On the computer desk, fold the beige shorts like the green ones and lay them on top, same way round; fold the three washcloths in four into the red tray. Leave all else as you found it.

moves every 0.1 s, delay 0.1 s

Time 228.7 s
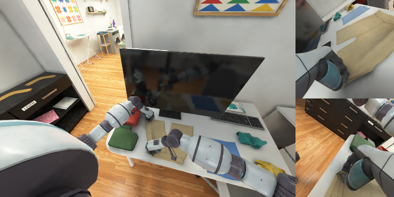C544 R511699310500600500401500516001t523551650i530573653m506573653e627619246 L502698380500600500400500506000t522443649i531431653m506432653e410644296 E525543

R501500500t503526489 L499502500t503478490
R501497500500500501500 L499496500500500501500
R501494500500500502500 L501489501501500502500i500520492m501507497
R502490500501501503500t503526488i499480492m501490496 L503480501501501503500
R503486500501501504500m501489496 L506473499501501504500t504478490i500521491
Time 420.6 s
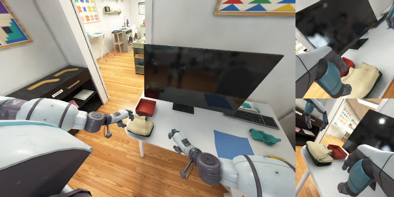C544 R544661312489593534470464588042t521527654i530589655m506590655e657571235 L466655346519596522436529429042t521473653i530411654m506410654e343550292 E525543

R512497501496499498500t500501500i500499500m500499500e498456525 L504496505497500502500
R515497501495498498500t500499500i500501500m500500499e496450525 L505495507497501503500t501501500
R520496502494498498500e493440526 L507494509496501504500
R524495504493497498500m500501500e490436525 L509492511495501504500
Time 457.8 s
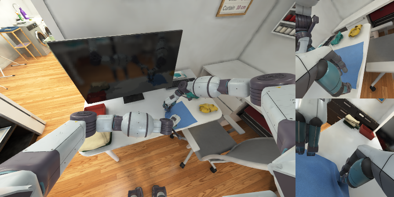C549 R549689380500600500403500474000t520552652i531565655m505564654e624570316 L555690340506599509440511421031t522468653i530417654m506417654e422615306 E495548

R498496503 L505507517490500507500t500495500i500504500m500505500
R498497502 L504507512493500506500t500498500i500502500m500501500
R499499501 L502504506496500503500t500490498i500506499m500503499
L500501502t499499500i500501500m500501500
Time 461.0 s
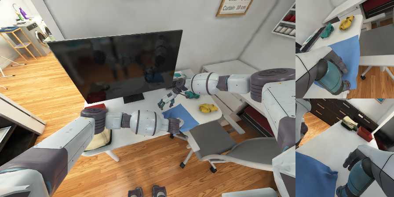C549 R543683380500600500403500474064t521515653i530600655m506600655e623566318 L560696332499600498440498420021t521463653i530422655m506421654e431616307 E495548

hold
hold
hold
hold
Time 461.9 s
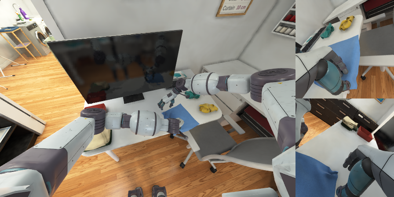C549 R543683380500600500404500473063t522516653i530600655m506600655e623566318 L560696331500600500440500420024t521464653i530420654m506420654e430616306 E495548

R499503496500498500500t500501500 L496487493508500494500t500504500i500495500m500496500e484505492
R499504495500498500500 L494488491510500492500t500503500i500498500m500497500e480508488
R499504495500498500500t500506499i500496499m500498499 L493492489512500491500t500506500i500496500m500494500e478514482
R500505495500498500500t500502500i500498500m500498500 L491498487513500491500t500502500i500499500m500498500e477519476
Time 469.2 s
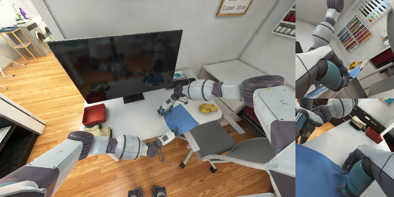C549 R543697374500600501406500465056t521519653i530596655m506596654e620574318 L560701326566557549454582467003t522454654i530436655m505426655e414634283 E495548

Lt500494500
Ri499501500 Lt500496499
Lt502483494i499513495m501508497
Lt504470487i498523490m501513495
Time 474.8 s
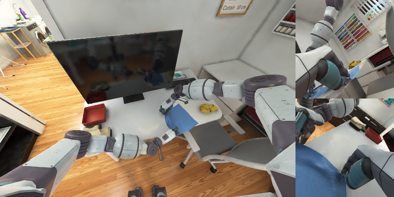C549 R542693374500600501406500465000t524554650i531571654m506566652e622572317 L559696326563563545448577464000t517450653i530438655m506431654e408631284 E495548

R494485497 L493477502494504509500t505492498i499507498e482476516
R492486499t501526488m500494497 L493478502494503509500t505491498e485474519
R494490501i497477490m500493497 L494484501495502506500t506491497i500509497m500502499
R497496500 L497493501497501503500t506490497i500510496
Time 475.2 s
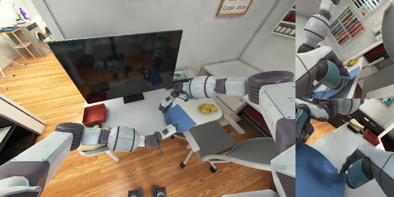C549 R540687374500600501406500465000t525554651i532571655m506565652e622568318 L556687327557573537438568461000t517449652i530437655m506431654e402621291 E495548

L499500499t506489497i499511496m500503499
Rt501526487
Lt505487496i498512496
Lt506486495i499512495m501503498
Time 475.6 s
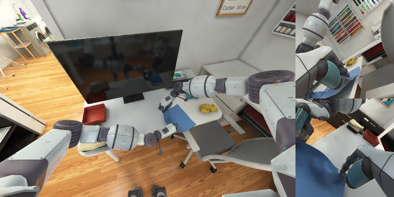C549 R539687374500600501406500465000t525554651i532571655m505565652e622568318 L556687327557574536437567461000t517449653i530438655m505432654e402621292 E495548

Lt506485495i499513495m501504498
Lt506484495
Lt506484494i499514494
Lt506482494i499515494m500505498
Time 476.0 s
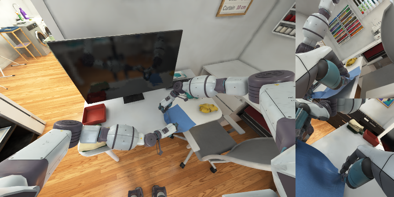C549 R539687374500600501406500465000t524554651i532571655m505565652e622568318 L556687327557574536437567461000t517449652i529437655m506432654e402621292 E495548

hold
R497497500 L497497500500500501500t507481493i500516493
R493493500500501500500 L493491500500500502500t507480492i500517493m500506497
R487488501e496490505 L487484501501499504500t507479492
R483486500e494489507 L483480501501499505500t507478491i498517492
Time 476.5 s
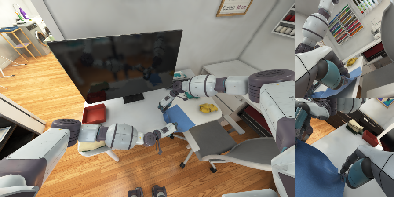C549 R537684374500600501406500466000t524554651i532571655m505565652e622566319 L553684327555575537436566461000t516449652i528437655m505432654e399617294 E495548

R479483500e493489507 L480477501500499506500t508477491i501519492m501506497
R478482500500501500500e493489506 L478476500500499506500
R478480501e492488507 L477475500500498507500t509476491i503520492m501507497
R477481500499501500500 L477476499500498507500t508475490i499520491
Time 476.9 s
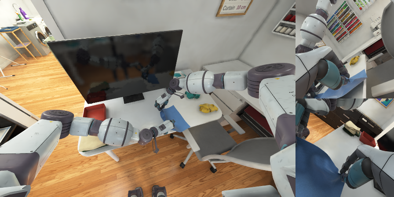C549 R528677374500600501406500467000t524554651i532571655m505565652e619561322 L544674327547579538431560460000t517449652i530438655m506432654e392604299 E495548

R476482499499501500500 L477477498500499507500t507474489m500507497e485465513
R476482500 L476477499501499507500t508473489i500521491e485464512
R476480500500501500500 L475476500501499507500t508472488m501508496e485463510
R475481499500501500500 L475477499500498507500t508471488i498522490m501508496e485465507
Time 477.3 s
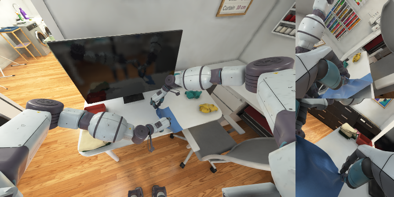C549 R518669374500600500405500468000t524554651i532571655m505565652e615557325 L534665327539583540426554459000t517449652i530439655m506433654e386590303 E495548

R474481498 L475478498499499506500t508470487e485464505
R474481498500501501500 L474478498499500506500e484462504
R475481498 L474478498498500506500t508469486i498523489m500509496
R474480498 L474479498498500507500t508468486
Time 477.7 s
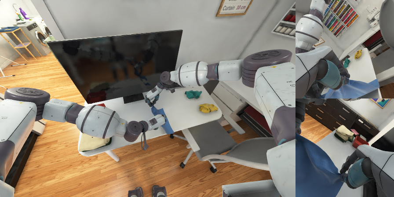C549 R508661373500600500405500469000t524554651i532571655m505565652e611553328 L523656326531586539422547458000t517449652i530439654m506433654e379576304 E495548

R473479498e485485508 L473478498498500507500t508467485i498524489
R473480498 L472478498498500506500m501509495
R473481498500501500500 L472479497498500506500e484459496
R472483496 L472482496498500506500e486460495
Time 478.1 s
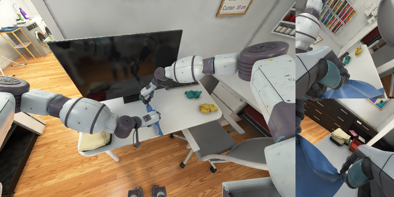C549 R497653373500600500405500470000t524554651i532571655m505565652e605547331 L511648325524590537419540457000t517448652i530439654m506433654e372561303 E495548

R472483497 L472483497498500507500
R472483498 L471483498498499507500e483466487
R471487496 L471486497497499506500e478477481
R470489495 L470488496498500506500e475484476
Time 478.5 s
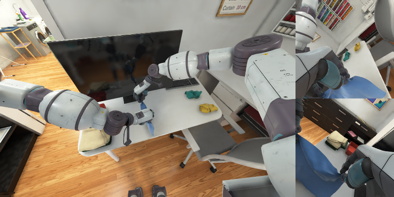C549 R485647371500600500405500470000t524554651i532571655m505565652e597543334 L499641323516592535416531456000t517448652i530439654m506433654e364548297 E495548

R469489495500501500500 L469488496499500505500e473488471
R469490495 L468490495499500504500e473490468
R469492494 L468492493498500503500e471495464
R468493492501501500500 L468493493498500504500e471500461
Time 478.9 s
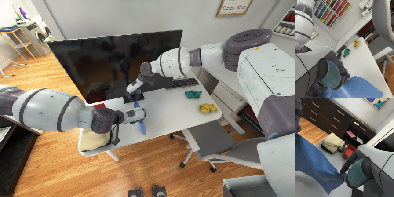C549 R473643369500600500404500471000t524554651i532571655m505565652e588540337 L486637321511594533414526456000t517448652i530439654m506433654e353544284 E495548

R469493493 L469492493499500504500e473501460
R470493493 L471493493499500503500e477499462
R475497493 L475496493499500502500e482497468
R480498494 L480498495499500502500e487498474
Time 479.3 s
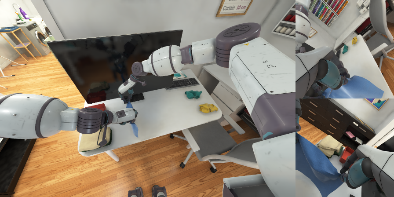C549 R461641366500600501404500472000t524554651i532571655m505565652e579537340 L474635318507594532413522455000t517448652i530439654m506433654e343544268 E495548

R488498497 L488499498e492500484
L495500500e497501493
L499501500500499501500
hold
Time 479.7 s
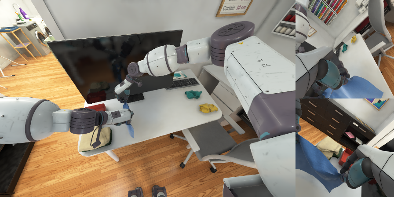C549 R457640365500600501404500472000t524554651i532571655m505565652e576536340 L471634317506595532413521455000t517448652i530439654m506433654e341545263 E495548

hold
hold
L500500500
R499500501
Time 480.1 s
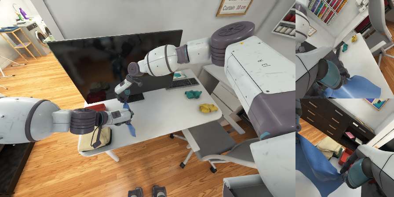C549 R457640365500600501404500472000t524554651i532571655m505565652e576537340 L471634317505595532413520455000t517448652i530439654m506433654e341545264 E495548

R499500501 L500500501
hold
hold
hold
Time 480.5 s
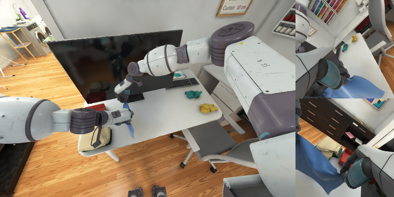C549 R457640365500600501404500472000t524554651i532571655m505565652e576537340 L470634317505595532413520455000t517448652i530439654m506433654e341545264 E495548

hold
hold
hold
hold
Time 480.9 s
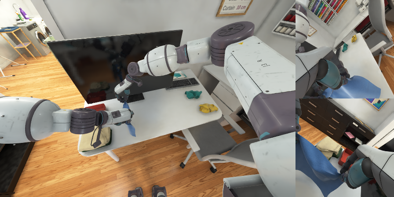C549 R457640365500600501404500472000t524554651i532571655m505565652e576537340 L470634317505595532413520455000t517448652i530439654m506433654e341545264 E495548

hold
hold
hold
hold
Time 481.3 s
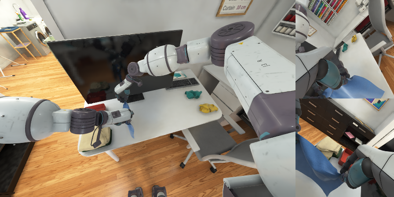C549 R457640365500600501404500472000t524554651i532571655m505565652e576537340 L470634317505595532413520455000t517448652i530439654m506433654e341545264 E495548

hold
hold
hold
hold
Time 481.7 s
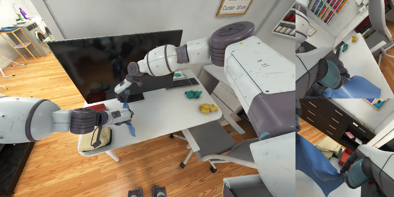C549 R457640365500600501404500472000t524554651i532571655m505565652e576537340 L470634317505595532413520455000t517448652i530439654m506433654e341545264 E495548

hold
hold
hold
hold
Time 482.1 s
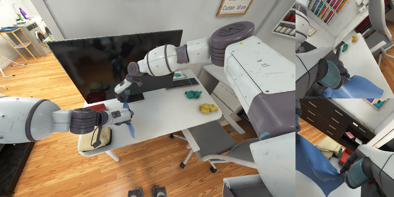C549 R457640365500600501404500472000t524554651i532571655m505565652e576537340 L470634317505595532413520455000t517448652i530439654m506433654e341545264 E495548

hold
hold
hold
hold
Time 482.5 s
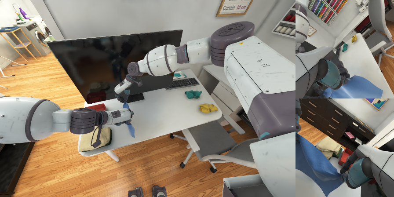C549 R457640365500600501404500472000t524554651i532571655m505565652e576537340 L470634317505595532413520455000t517448652i530439654m506433654e341545264 E495548

hold
hold
hold
hold
hold
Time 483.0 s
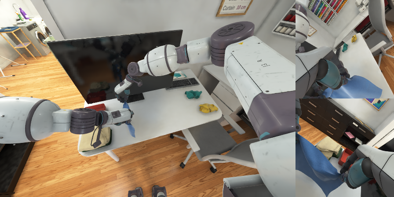C549 R457640365500600501404500472000t524554651i532571655m505565652e576537340 L470634317505595532413520455000t517448652i530439654m506433654e341545264 E495548

hold
hold
hold
R501504502 L502506500500500501500
R503508503 L504512500499500502500
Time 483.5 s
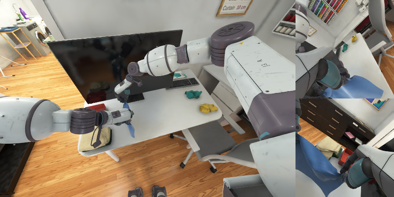C549 R457640365500600501404500472000t524554651i532571655m505565652e576537340 L470634317505595532413520455000t517448652i530439654m506433654e341545264 E495548

R506513505 L508517500499500504500
R508514506e503509500 L510519502499500504500
R512517506e505510499 L515520503499500504500
R516517506e509511498 L517519504499500503500
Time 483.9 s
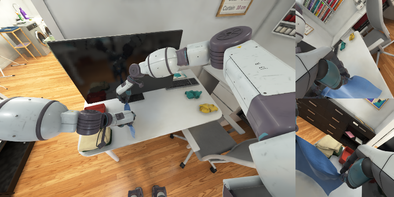C549 R460645367500600501404500472000t524554651i532571655m505565652e577541340 L474642317501595530412515455000t517448652i530439654m506433654e346549274 E495548

R520517506500501500500e513512497 L521518505500500503500
R523517506e515513497 L523518506499500503500
R524518506e516513496 L524517507499500503500
R524517507e515512496 L525516507500500503500
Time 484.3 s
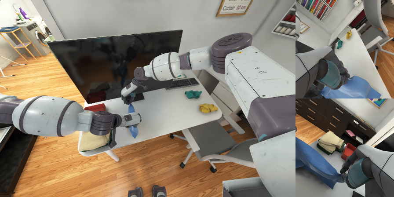C549 R468652370500600501404500473000t524554651i532571655m505565652e583546339 L482649320497596529412511454000t517448652i530439654m506433654e356554287 E495548

R523517507e514512496 L524516507500500502500
R522518506e513513496 L522518506
R521517506e513513496 L520518506
R521517506e512513495 L521518505
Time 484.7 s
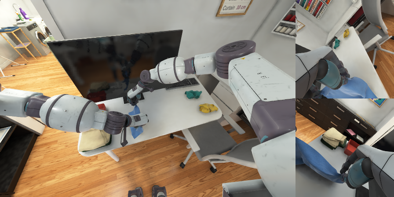C549 R477660372500600501404500473000t524554651i532571655m505565652e589552337 L491656322494596528411508454000t517448652i530439654m506433654e366561297 E495548

R521518506e511513495 L522518506
R522518506e511512495 L522517506
R522518506e511513495 L521518506
R522518506e510513495 L521518506
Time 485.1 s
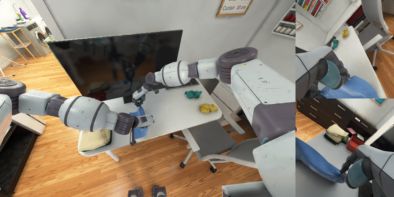C549 R486667375500600501404500473000t524554651i532571655m505565652e593557335 L500664325494596529411508454000t517448652i530439654m506433654e375568304 E495548

R521518506e510513495 L521517506
R521518506e509513495 L521517505
R520518505e508513495 L520518505
R518515506e507510496 L518516505
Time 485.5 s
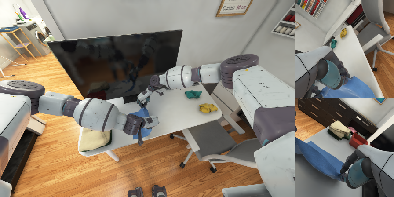C549 R495675377500600500404500473000t524554651i532571655m505565652e597563333 L509671327494596528411508454000t517448652i530439654m506433654e383575308 E495548

R515512504e505508496 L515512505
R512512502e504508497 L511511503
R506505502 L507504502
hold
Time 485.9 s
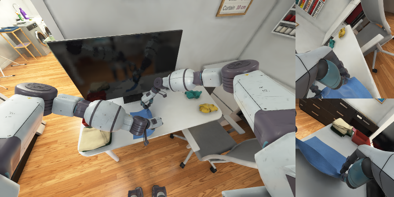C549 R500679379500600501404500473000t524554651i532571655m505565652e599565331 L514676329494596529411508454000t517448652i530439654m506433654e388579310 E495548

hold
hold
hold
hold
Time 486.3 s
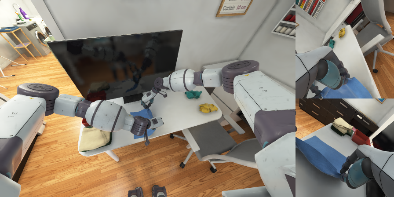C549 R501680379500600501404500473000t524554651i532571655m505565652e599566331 L515676329495596529411509454000t517448652i530439654m506433654e389579310 E495548

L500501500
R500500499 L500501499
hold
hold
hold
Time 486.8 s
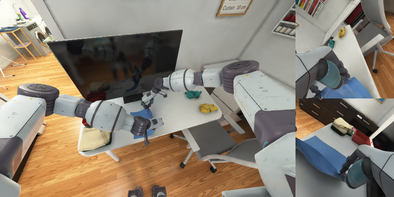C549 R501680379500600501404500473000t524554651i532571655m505565652e599566331 L515676329495596529411509454000t517448652i530439654m506433654e388579310 E495548

hold
R496500499 L494499499500500499500
R491499498 L488498498501500498500e485498492
R485498497 L482497497501500496500e477499485
R481497496 L479498496501500495500e472502480
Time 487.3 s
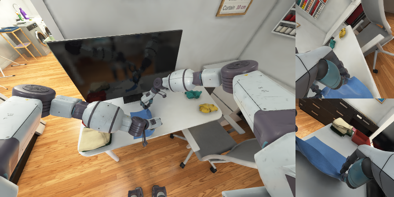C549 R497679378500600501404500473000t524554651i532571655m505565652e597565332 L511675328497595530412512455000t517448652i530439654m506433654e383579307 E495548

R480498496 L476498495502500494500e468504474
R481499496 L476500495502500494500
R482501497 L477501496502500493500
R483501497 L479503496502500492500
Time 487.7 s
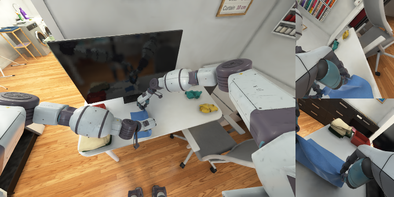C549 R490679376500600501404500473000t524554651i532571655m505565652e593565334 L502675326505595532413520455000t517448652i530439654m506433654e370581295 E495548

R484505497e487502504 L479506496502500491500
R485506497e486502504 L480508496503500491500
R486507497 L480509497503500491500
R487509497 L481510496502500492500
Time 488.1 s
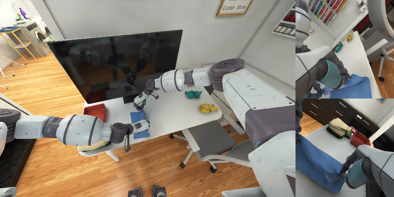C549 R484681375500600501404500473000t524554651i532571655m505565652e587566335 L494677325517592535416532456000t517448652i530439654m506433653e359587279 E495548

R487509497 L482511497502500492500
R488509497 L483511497503500491500
R488509498 L483511496503500491500
R489510498 L483511496503500492500
